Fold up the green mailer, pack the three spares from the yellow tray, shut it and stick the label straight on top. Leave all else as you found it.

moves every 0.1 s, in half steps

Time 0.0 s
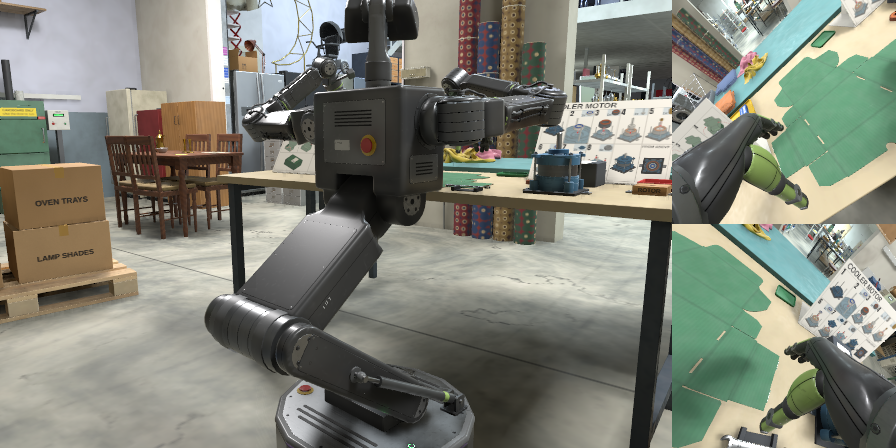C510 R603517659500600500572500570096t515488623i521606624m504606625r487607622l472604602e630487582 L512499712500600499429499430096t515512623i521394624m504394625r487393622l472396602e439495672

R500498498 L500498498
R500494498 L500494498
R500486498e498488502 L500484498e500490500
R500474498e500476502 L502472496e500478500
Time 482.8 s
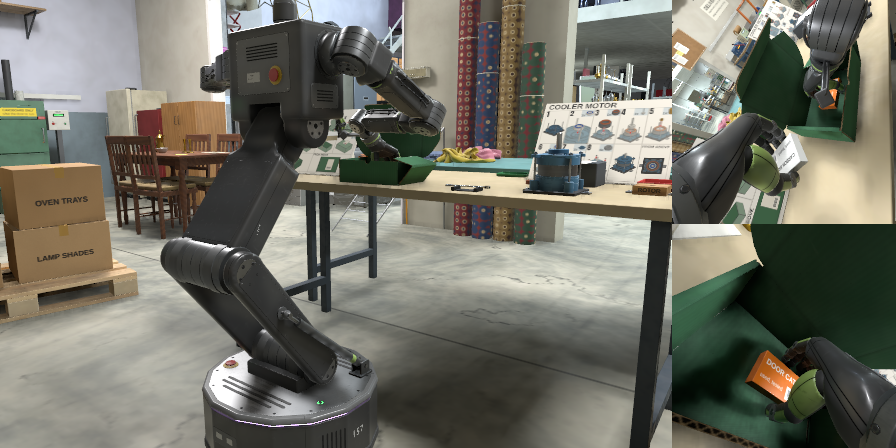C510 R543542704516598490567497574069t514505624i521588625m504588625r487589622l472591609e565492629 L495505732508598518401509495043t514483624i521426625m504425626r488429621l472429609e391454726

hold
hold
Rt501500500 L502498496
L504498496
hold
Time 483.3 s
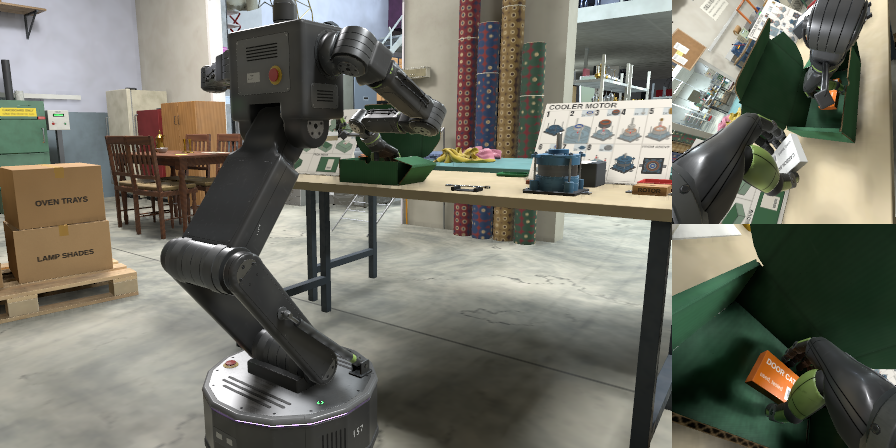C510 R543542704516598490567497574069t514505624i521588625m504588625r487589622l472591609e565492629 L496505732508598518401509495043t514483624i521426625m504425626r488428621l472429609e392454727

hold
Rt502501501 L500496496
hold
Rt501506500i500495500m500495500r500495500l500494501
R502502496t501504500 Lt501482497i500510499
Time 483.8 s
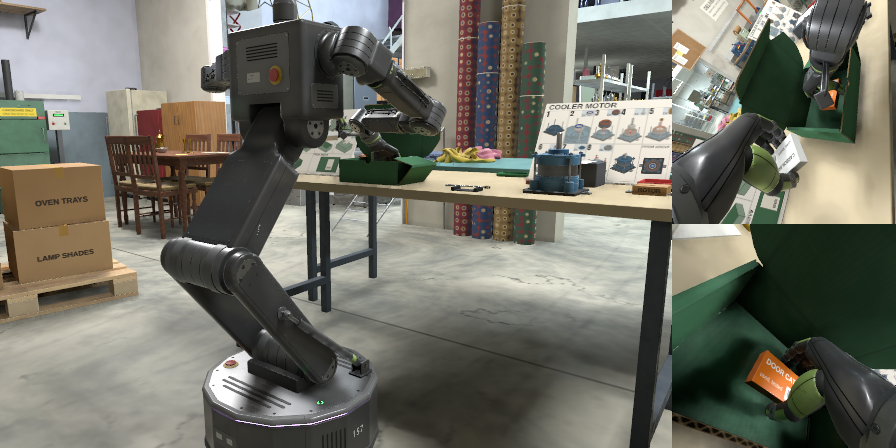C510 R543542704516598490567497574068t515505625i521588625m504588625r487589622l473591609e565492629 L496505732508598518401509495043t514483624i521426625m504425626r488428621l472429609e392454727

R502502496500502498500i500495500m500495500r500495500l500495500
Rt501505500i500495500m500495500r500495500l500497500
Ri500495500m500495500r500495500l500496500
Ri500495500m499495500r500495500l500496500
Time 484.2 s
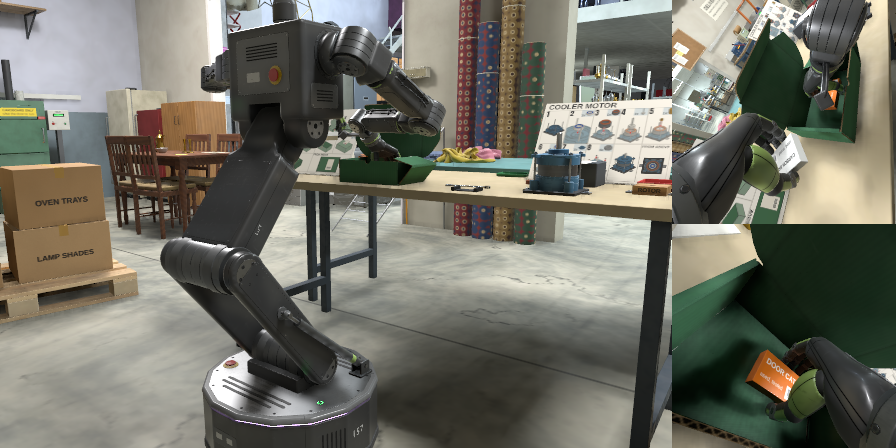C510 R542542704516598489567497574059t514506624i521580625m505580625r487581622l473582610e565492629 L496505732508598518401509495043t514483624i521426626m504425626r488428621l472429609e392454727

Rt501505500i500495500m499495500r500495500l500496500
Rt501506500i500495500m500495500r500495500l500496500
Ri500495500m500495500r500495500l500496500
Rt501501500i500495500m500495500r500495500l500496500
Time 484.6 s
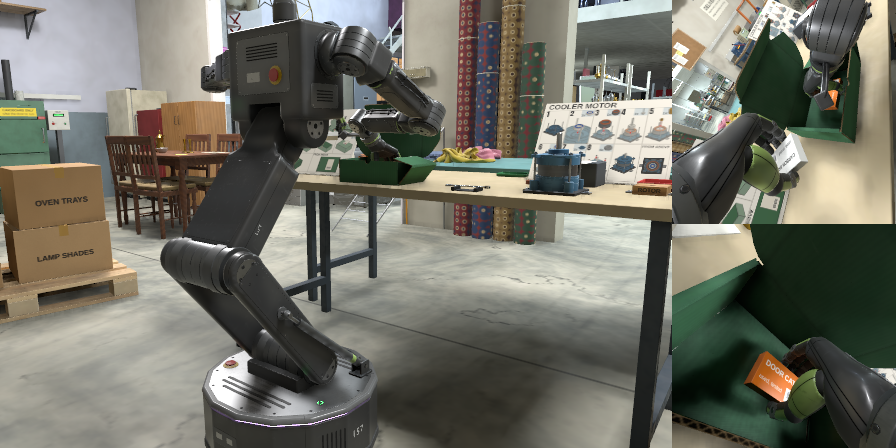C510 R542542704516598489567497574052t514508624i521574625m504574625r487575622l473577609e565492629 L496505732508598518401509495043t514483624i521426626m504425626r488428621l472429609e392454727

Ri500495500m500495500r500495500l500496500 L500498498
Rt501503500i500499500m501500500r500494500l500494500
Rt501511500i500498500m500500499r500498500 Lt502482497r500500501
Rt501518499i500495499m500499499
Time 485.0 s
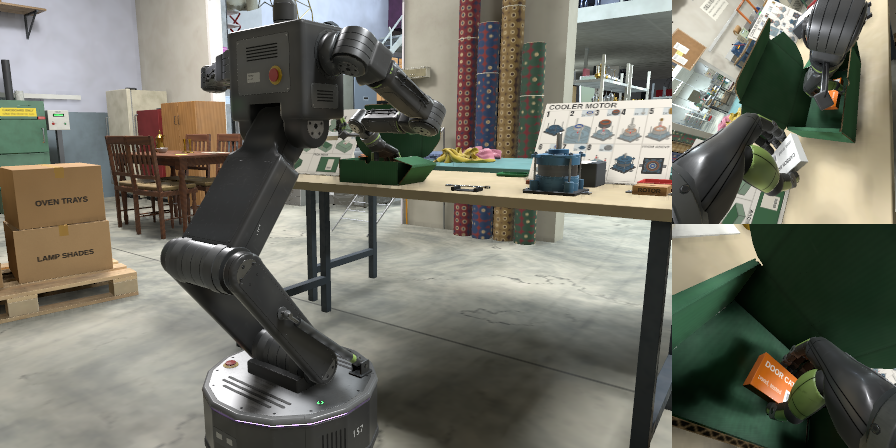C510 R543542704516598490567497574050t514507624i521572626m504572625r487571622l473571609e565492629 L496505732508598518401509495043t514483624i521426626m504425626r488429621l472429609e392454727

Rt502523498i500492498m500496499r501497499
Rt501520498 Li500511498r500501500
Rt501521498i500490498m500494499l500498500
Rr500497499
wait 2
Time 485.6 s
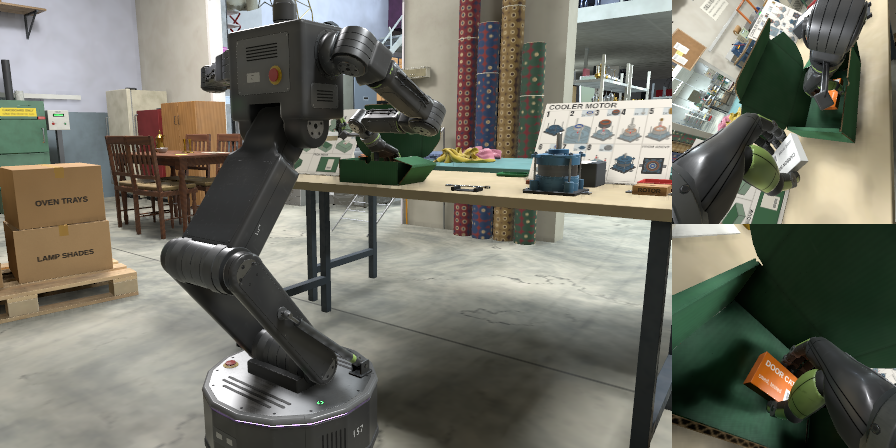C510 R543542704516598490567497574047t514509624i521571625m504571625r487571622l473568609e565492629 L496505732508598518401509495043t515483624i521426626m504425626r488429622l472429609e392454727

R502494496500488500500
R502486496500474500500
R502486496502462500500
R500490496502454500500
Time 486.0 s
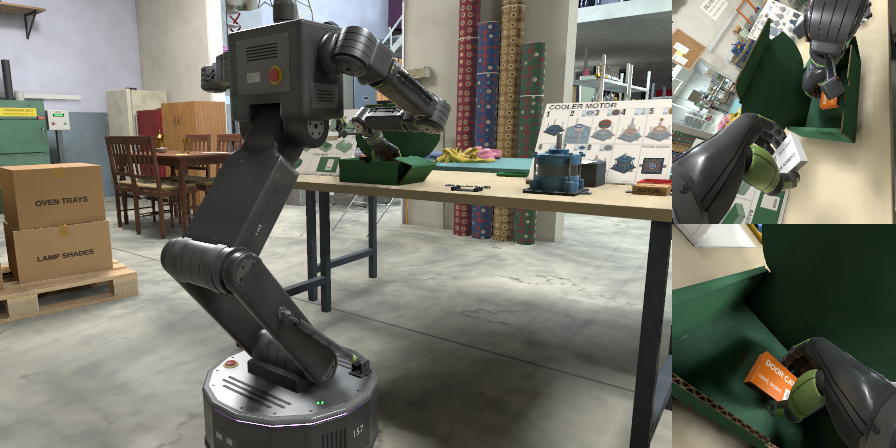C510 R543540704518598492554497584047t515510624i521571625m504572625r487572622l473568609e569490626 L496505732508598518400509495043t515483624i521426626m504425626r488429622l472429609e392454727

R500492496502450500500e536476467
R502494498500446500500e536472467
R502496498500446500500
R502496496502446502500
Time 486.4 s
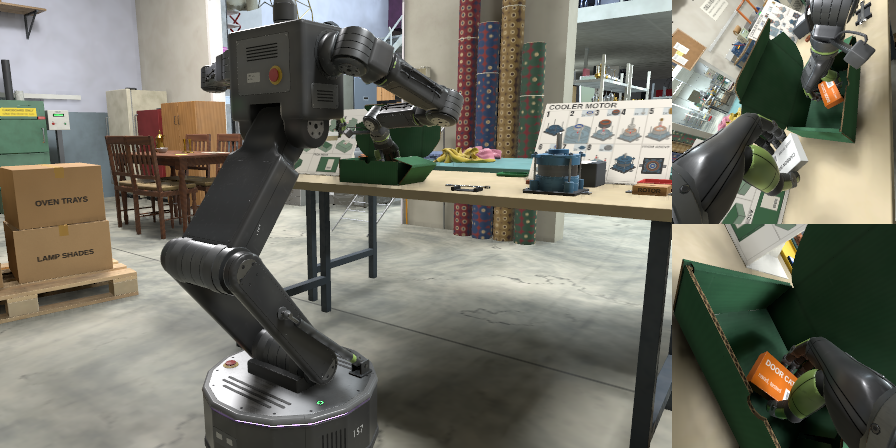C510 R543540704520598500517497599047t515510624i521571625m504572625r487572622l473568609e576485619 L496505732508598518401509495043t515483624i521426626m504425626r488429622l472429609e392454726

R502498496500446502500
R502496496500446500500e525464480
R502496498502446500500
R504498498500446502500
